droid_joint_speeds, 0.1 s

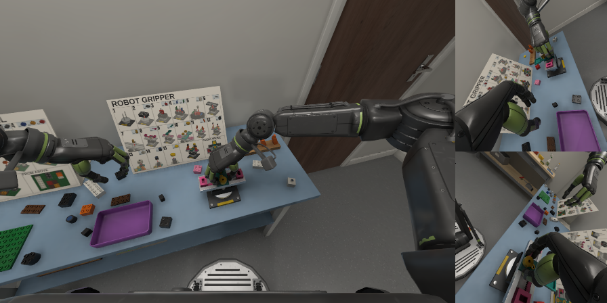R joints 96 29 -106 106 115 -44 -41, 378 15 950, 1 0 -100, -25 97 0, 29, tips 15 25 124, 23 69 125, 6 69 125, -10 41 65, -21 40 59. L joints 104 96 -94 129 106 -63 -19, 338 305 1038, 1 0 -100, -64 77 0, 31, tips 15 -24 124, 24 -70 126, 6 -70 125, -10 -40 66, -21 -39 59. Torso joints 437. Base. Head 0 49. Camera 100 1 1403, 66 0 -75, 0 -100 0

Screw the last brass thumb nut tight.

[-0.29, -0.55, 0.44, -0.89, 0.53, -1.53, -1.93, 0.70, 0.000, 0.000, 0.000, 0.000, 0.000, 0.000, 0.000, 0.000, 0.000, 0.000, 0.000, 0.000, 0.000, 0.000, 0.000, 0.00, 0.00, 0.00, 0.00, 0.00, 0.00, 0.00, 0.67, 0.000, 0.000, 0.000, 0.000, 0.000, 0.000, 0.000, 0.000, 0.000, 0.000, 0.000, 0.000, 0.000, 0.000, 0.000, 0.000, 0.000, 0.000, 0.00, 0.00, 0.00]
